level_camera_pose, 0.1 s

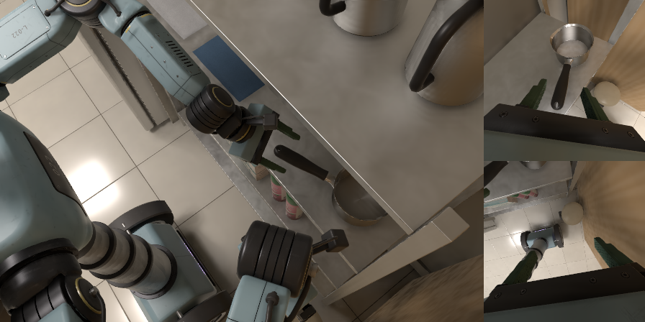R -6 644 71, 0 100 0, 59 0 -80, 110. L 21 768 345, 66 74 -11, -43 25 -87, 66. Camera 908, -9 92 39, 100 10 0
R499661268500600500559500420110 L505692336566574489457525413066

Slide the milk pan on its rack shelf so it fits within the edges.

L507693336567573488455527415066
